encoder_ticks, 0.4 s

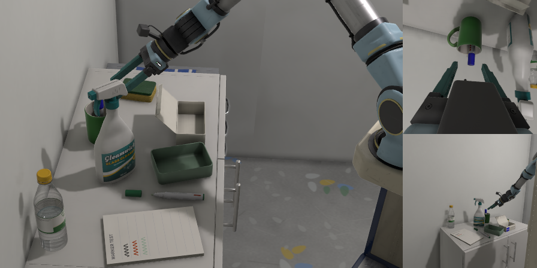R joints 115 55 30 93 68 21 57, 250 -835 161, 58 -52 -63, 66 75 0, 59. Torso joints 734. Camera 1284 134 1109, -65 -45 -61, -58 81 3
3358,2675,2389,3103,2820,2284,2696,59,734

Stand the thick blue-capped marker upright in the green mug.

3329,2584,2301,3142,2859,2365,2712,80,733
